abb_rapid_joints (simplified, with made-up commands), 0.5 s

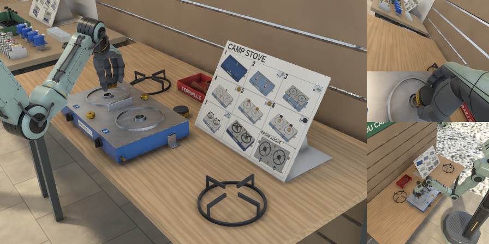R joints -19 16 110 14 -91 -19, 584 246 939, 1 0 -100, 73 68 1, 49, tips 20 22 148, 28 91 150, 5 90 150, -16 84 146. Torso joints 662. Base. Camera -80 -1112 1558, 52 71 -47, 79 -61 -6
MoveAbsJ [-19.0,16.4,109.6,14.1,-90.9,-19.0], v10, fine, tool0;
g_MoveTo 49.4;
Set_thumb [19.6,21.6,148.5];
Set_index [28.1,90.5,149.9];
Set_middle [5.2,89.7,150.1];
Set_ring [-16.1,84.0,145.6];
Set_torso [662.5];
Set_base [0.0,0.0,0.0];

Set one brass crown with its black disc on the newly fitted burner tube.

MoveAbsJ [-19.8,15.8,110.0,13.3,-90.9,-18.0], v20, fine, tool0;
g_MoveTo 34.5;
Set_thumb [21.4,46.0,143.5];
Set_index [27.2,74.8,147.1];
Set_middle [5.7,81.9,148.3];
Set_ring [-16.2,83.9,145.6];
